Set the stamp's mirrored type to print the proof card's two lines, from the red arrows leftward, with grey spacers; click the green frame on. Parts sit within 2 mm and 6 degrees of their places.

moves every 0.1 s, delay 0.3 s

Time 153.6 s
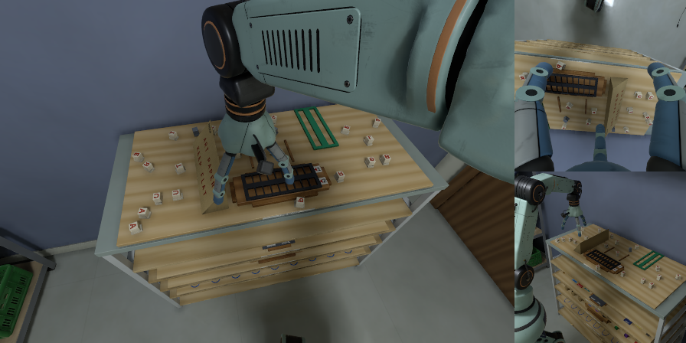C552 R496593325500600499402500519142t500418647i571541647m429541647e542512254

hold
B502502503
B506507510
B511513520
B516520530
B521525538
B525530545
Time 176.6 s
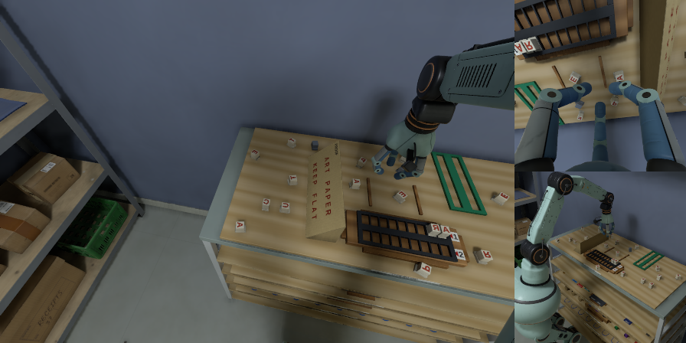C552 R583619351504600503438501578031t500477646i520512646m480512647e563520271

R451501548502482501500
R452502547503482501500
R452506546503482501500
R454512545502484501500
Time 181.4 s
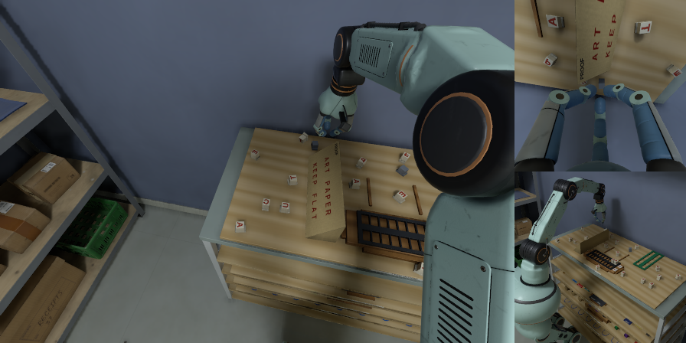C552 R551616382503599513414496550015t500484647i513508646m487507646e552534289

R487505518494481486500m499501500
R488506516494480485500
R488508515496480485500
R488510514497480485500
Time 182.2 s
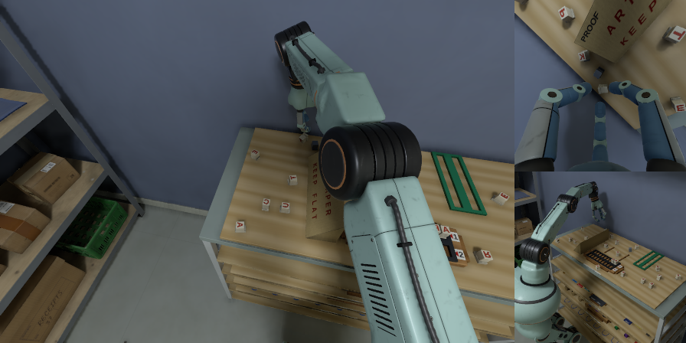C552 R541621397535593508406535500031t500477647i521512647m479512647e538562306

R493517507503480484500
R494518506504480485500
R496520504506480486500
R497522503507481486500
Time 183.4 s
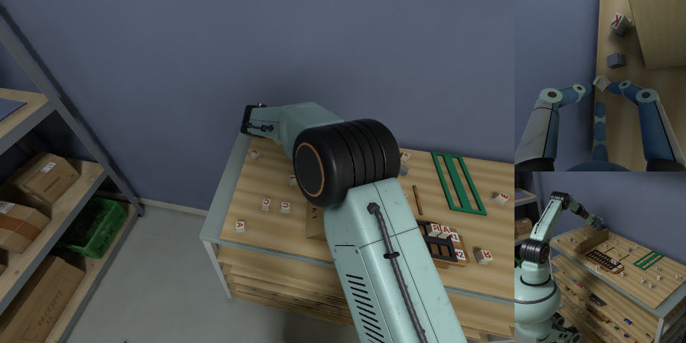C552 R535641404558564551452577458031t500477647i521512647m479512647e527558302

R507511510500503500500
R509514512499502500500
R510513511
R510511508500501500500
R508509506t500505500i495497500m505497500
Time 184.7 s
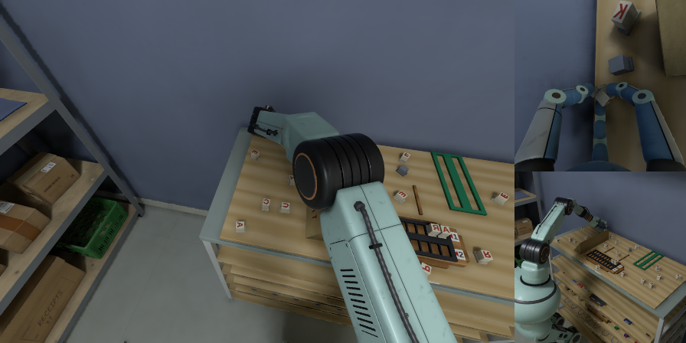C552 R541649410559565548450576459023t500481647i517510647m483509647e529568307

hold
hold
R500488499m510495495
R499477498499501502500
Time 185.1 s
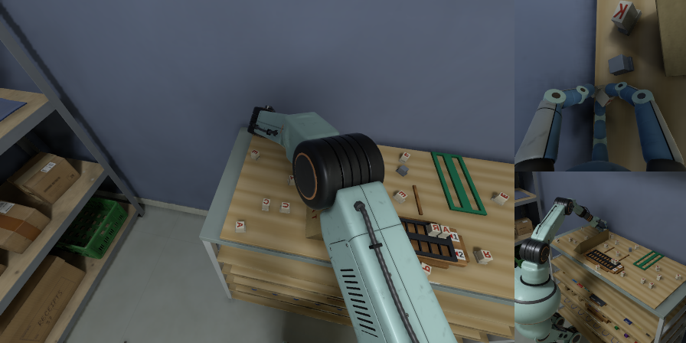C552 R541649410559565548450576459020t500482646i516508646m484508646e529568307

R494477493495505507500
R489484488491508512500
R488491487490510515500
R489495488490511517500
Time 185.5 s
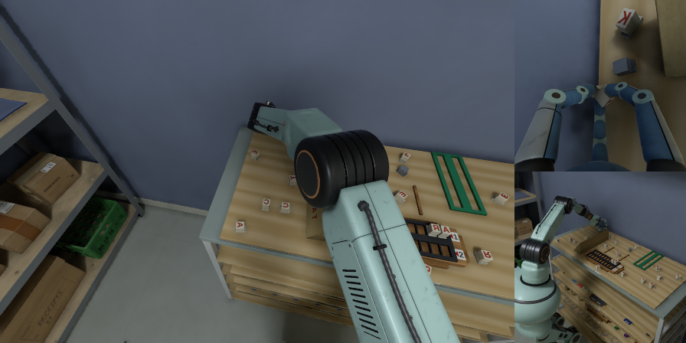C552 R541644410559565547449576459020t500482646i516508646m484508646e529565306

R490497489490512519500
R491497489490512519500
R491498489491511520500
R491500489492511520500
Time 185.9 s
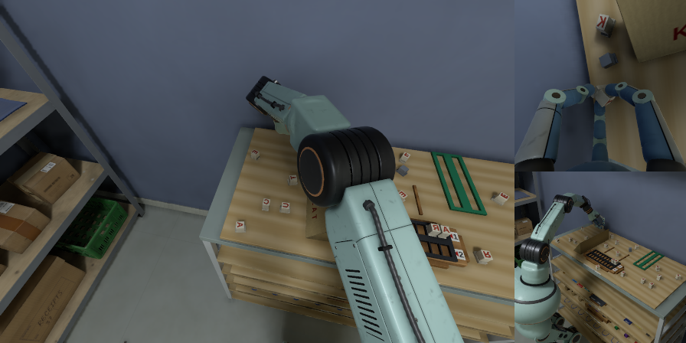C552 R536640404549582530429557459020t500482646i516508646m484508646e530564306

R491499489493511520500
R492500488494511520500
R492500488495512520500
R492501488495512521500i489496495m511496495
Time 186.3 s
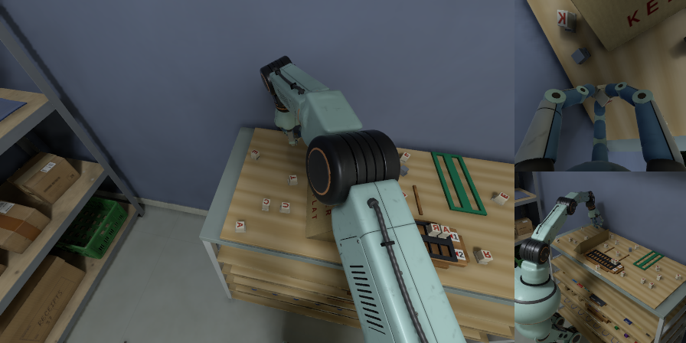C552 R532639399530595513412532465020t500482646i516508646m484508646e534567308

R492503488496511521500
R493503488497511521500
R492506487498512521500
R491510487500511519500
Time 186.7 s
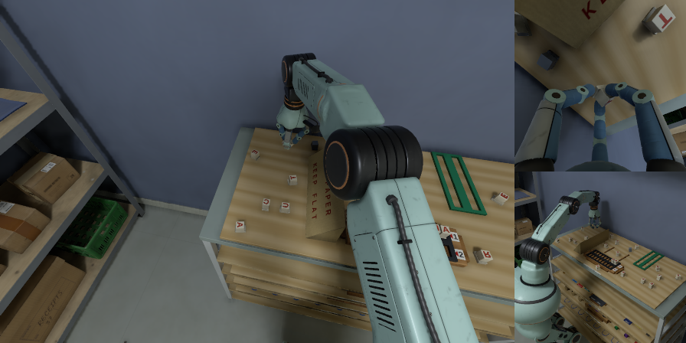C552 R526639393498600501402498482020t500482646i515508646m484508646e541564307

R494515490500507514500
R497517494500504508500
R499512498
hold
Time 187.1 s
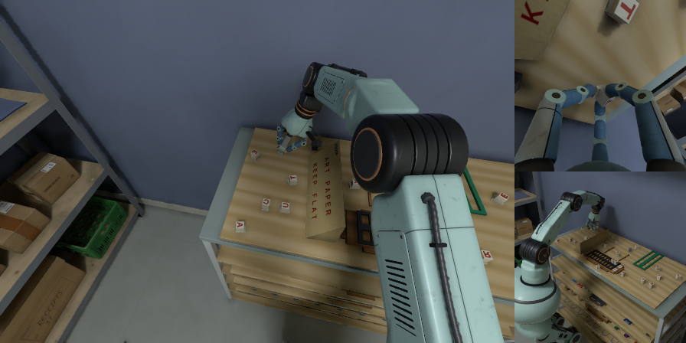C552 R521642388469595502405469499020t500482646i515509646m484508646e548556304

hold
hold
R500501500
R500504500
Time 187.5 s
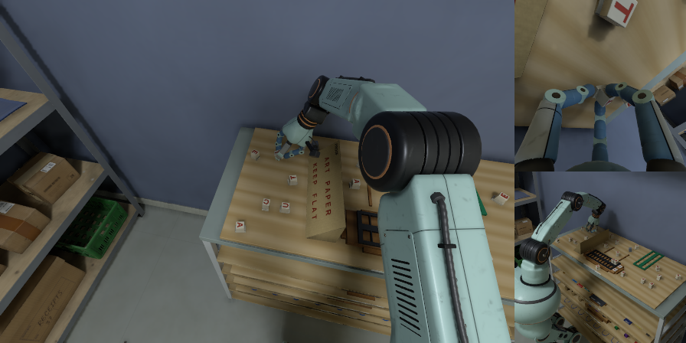C552 R520647387462592503408462502020t500482646i515509646m484508646e549555304

R500506500
R500506500
R500504500
hold
hold
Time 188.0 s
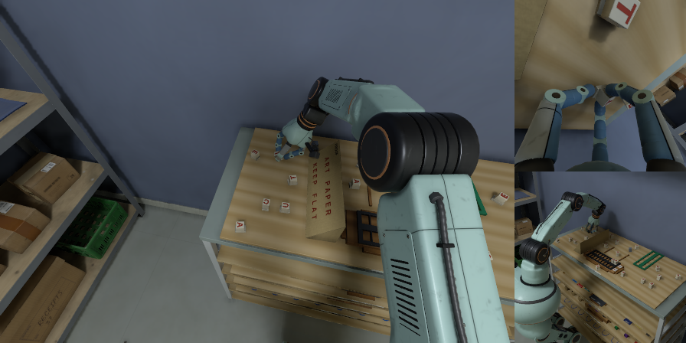C552 R520648386462592503408462502020t500482646i515509646m484508646e549556304

Rt500505498i492498497m507497497
Rt500501499i498499499m502499499
Rt500499500i501501500m499501500
Rt500496500i503501500m497502500
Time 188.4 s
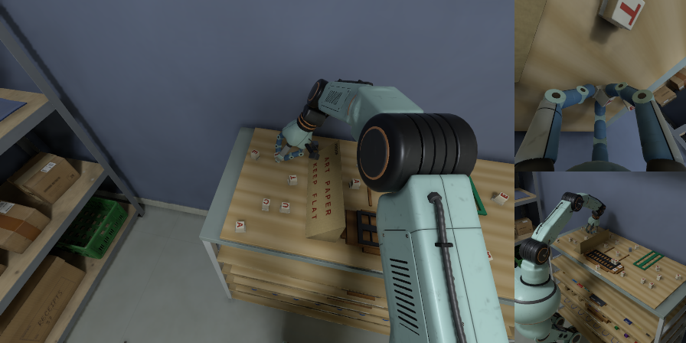C552 R520649386462592503408462502020t500482646i516509646m484509646e549556305

Rt500494500i505503500m495503500
Rt500493500i506504500m494504500
hold
hold
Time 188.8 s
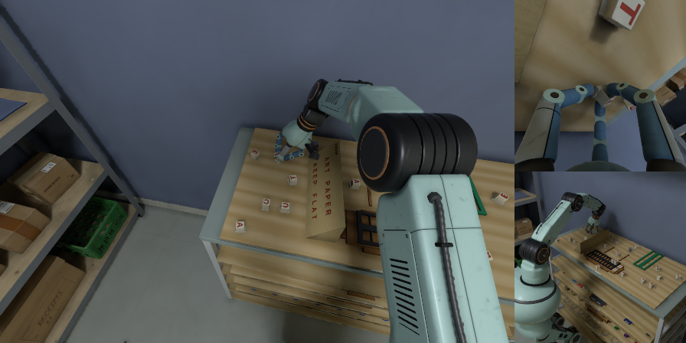C552 R520649386462592503408462502025t500480646i518510646m482510646e549556305

hold
hold
R505488499
R509478499500504499500
R508481498499518498500
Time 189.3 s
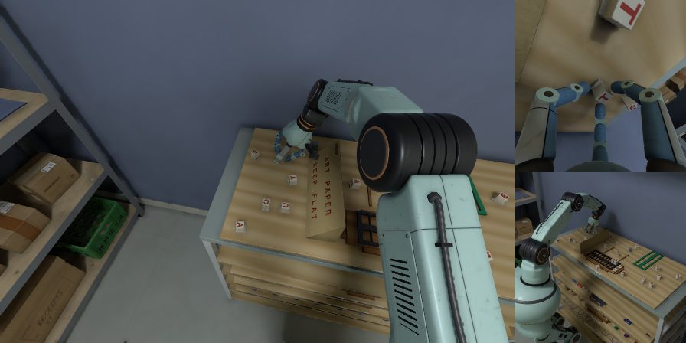C552 R520649386462593503408462502037t500474646i523513646m477513646e549556305

R504490498498531496500t500503500i497498500m503498500
R500494498498538495500t500502500i496498499m504498499
R499495499498539496500t500502500i497499500m503499500
R499496499497540496500t500502500i497498499m503498499
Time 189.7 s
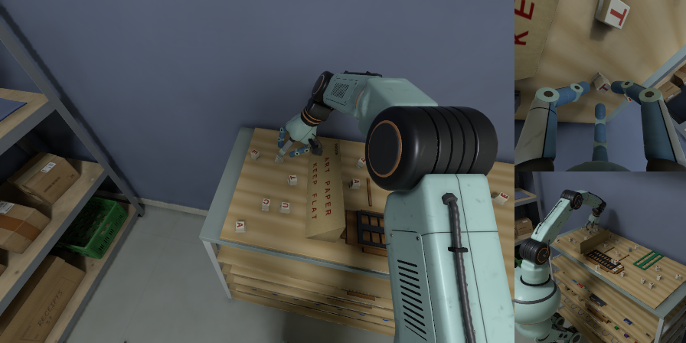C552 R523643386464593507408463513037t500474646i523513647m477513646e550551302

R498497500496540497500t500499500i501500500m499501500
R497497500496540497500t500502500i496498499m503498499
R497496500495540498500t500499500i501500500m499500500
R497496500495540499500t500503499i496498499m504498499
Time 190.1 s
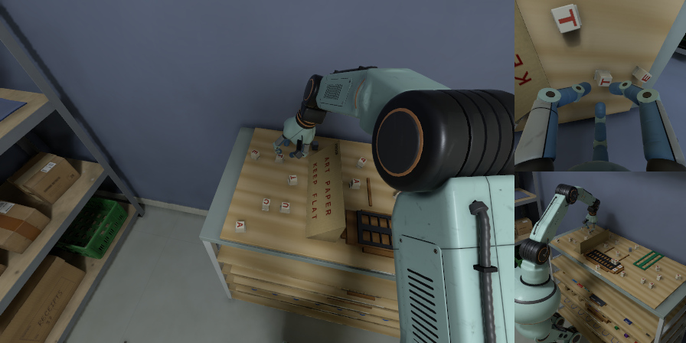C552 R523641386479596520428471563031t500476646i520512646m480512646e547542296

R498497501495539499500t500500501i502501501m499501501
R497498501494539500500
R497498501494540501500t500499501
R497498501495540502500
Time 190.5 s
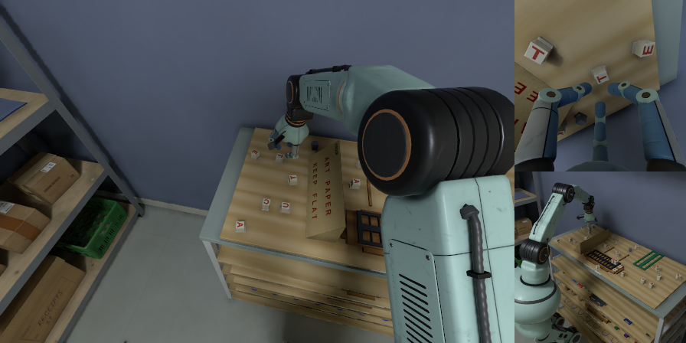C552 R523639386495598521476478595029t500477646i519511646m481511645e542542295

R497498500496540502500
R497497500496540503500
R498498501496539504500
R498498501496539505500
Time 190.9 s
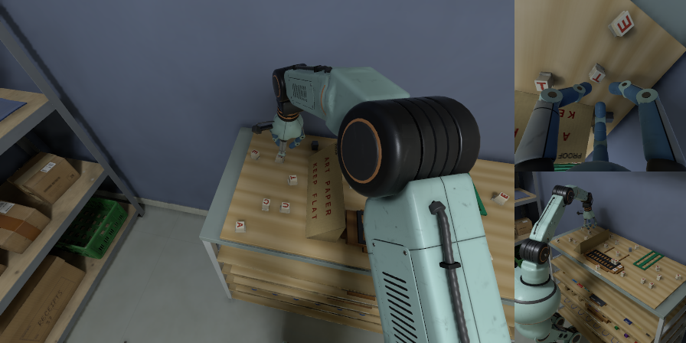C552 R522638386505599513533486593030t500477647i520512647m480512646e539547298

R498498501497539505500
R497496500498538505500
R496496500499534504500
R497497501499521503500
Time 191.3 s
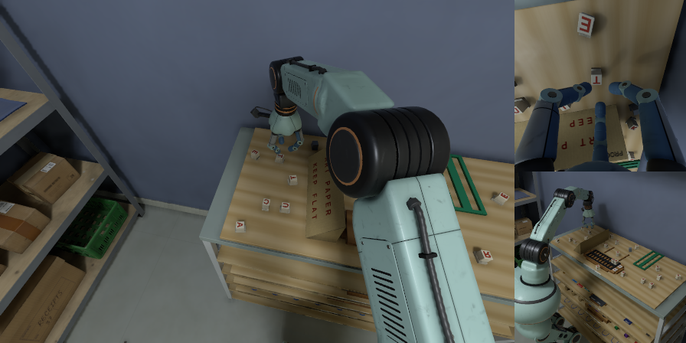C552 R521637386504600504580494559031t500477647i520512647m480512646e537553301

hold
R500500500500501500500
hold
hold
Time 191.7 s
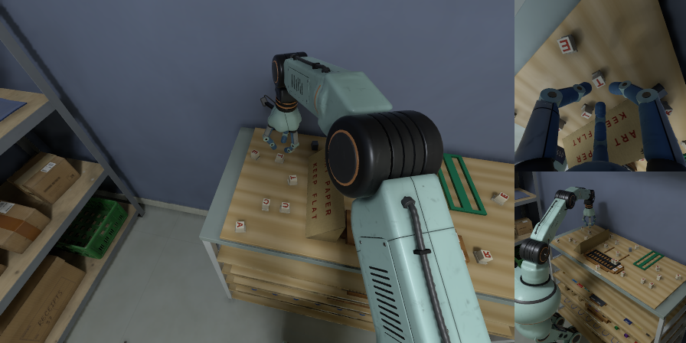C552 R519636386500600500599500517031t500477647i520512647m480512646e538555303

R500515500
R500529500
R500531500
R500524500t500505500i496498500m504498500
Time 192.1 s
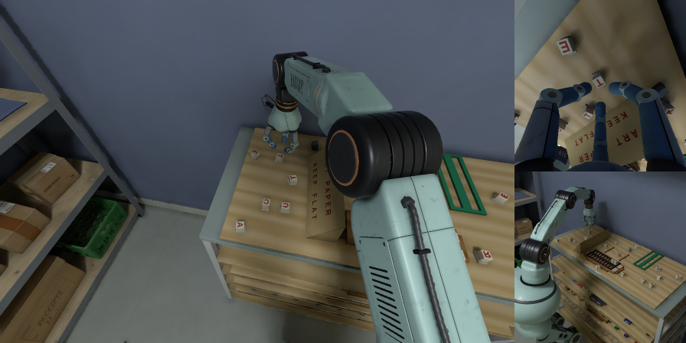C552 R519636386500600500599500516031t500477647i520512647m480512646e538555303

R500514500
Rt500505500i496498500m504497500
Rt500500499i496497500m499500500
Ri496497500
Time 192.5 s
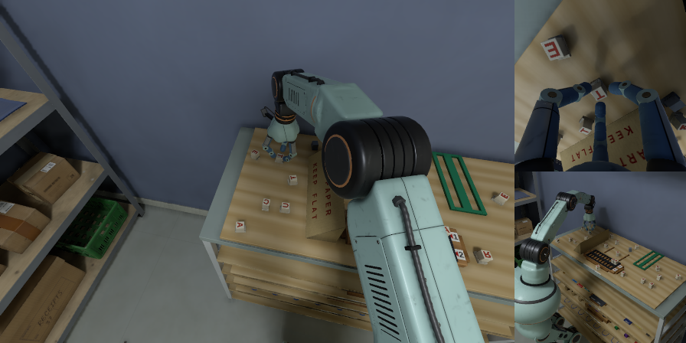C552 R519647386500600500599500516029t500477647i520511647m481512646e538558305

Rt500505498i497498498m504497498
Rt500508498i494497496m509494496
Rt500511496i491495494m513492494
Ri492496496
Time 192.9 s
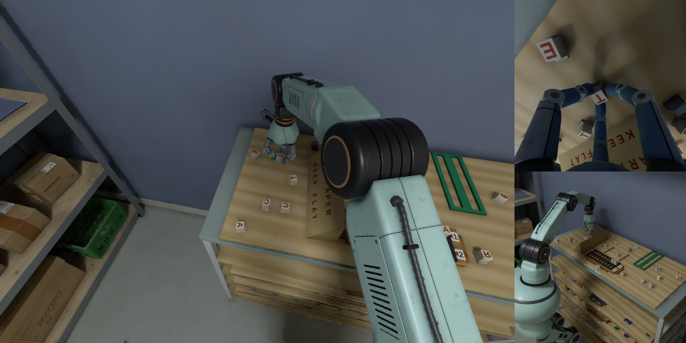C552 R519648386500600500599500516023t500480646i515508647m482511647e537559305

Rt500506498i496498499m507493497
hold
hold
Ri496498498
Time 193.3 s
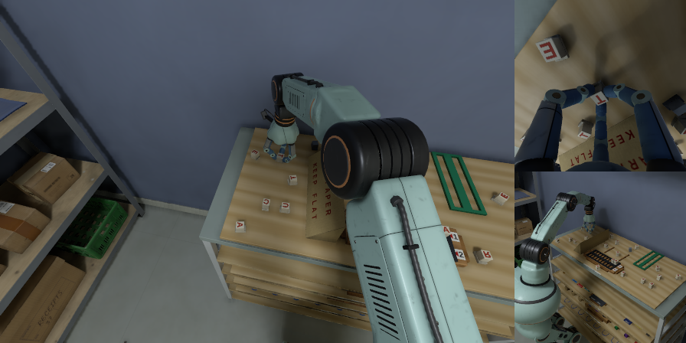C552 R519648386500600500599500516019t500482646i513507645m484511646e537559305

R500497500
R500485499
R502470498500498500500
R507455494500494500500
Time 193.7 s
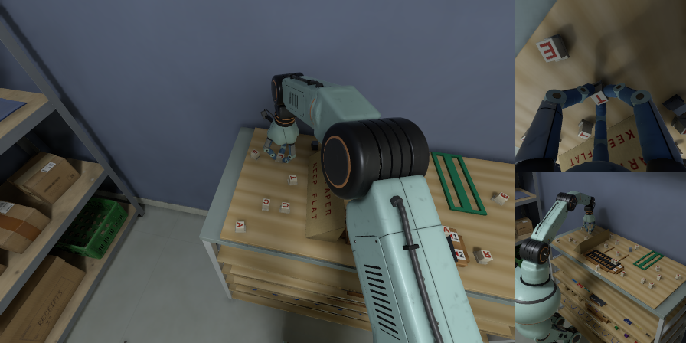C552 R519648386500600500599500516019t500482647i513507645m483511647e537559305

R514446489499490500500
R525449481499484500500
R535458474499478500500t500508497m509492495
R543472468499475499500t500509496i495498497m510492494
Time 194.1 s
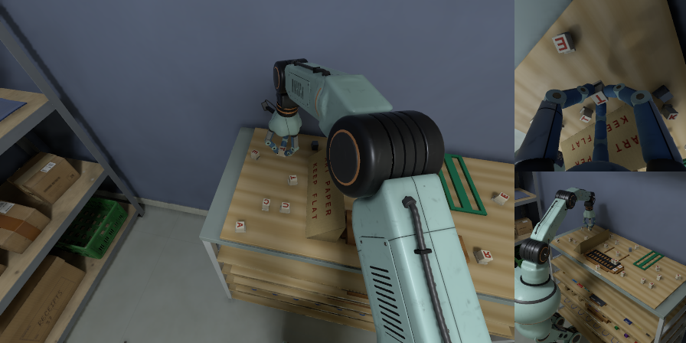C552 R521636385500600501598500520019t500482647i513507645m483511647e539553302

R549484464499473499500i493497497m511491494
R552493461499472499500
R552498461499472499500
R552500461499471499500t500509496i494497497
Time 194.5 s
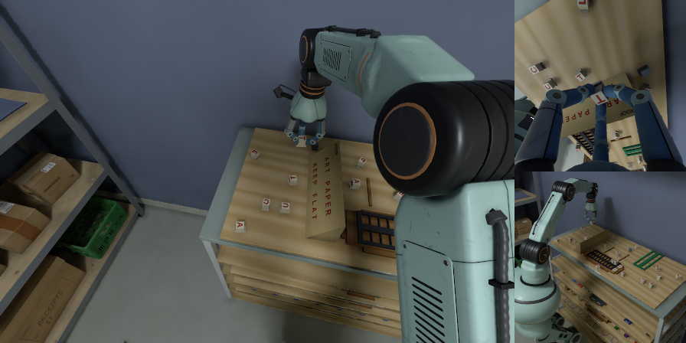C552 R535618375500600500588500548019t500482647i513507645m484511647e546536290

R552501462499472499500
R552500462499472499500
R552500462499471499500
R552501462499472499500
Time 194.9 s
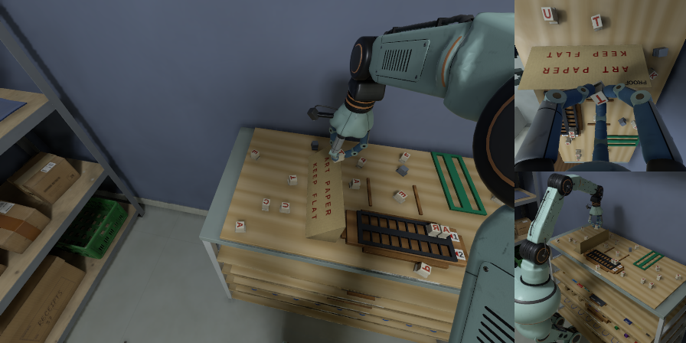C552 R557616358500600500559500580018t500482647i512507645m484511646e555523276

R552502462499472498500
R551505462499472498500
R550510463499473499500
R547521466499477499500
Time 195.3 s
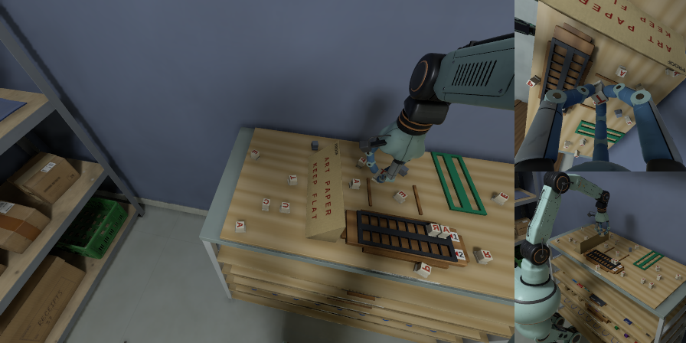C552 R580616341500600500521500598018t500482647i512507645m484511646e561516264

R540532472499482498500
R527539482499488499500
R514540491500494499500
R506534496500497499500
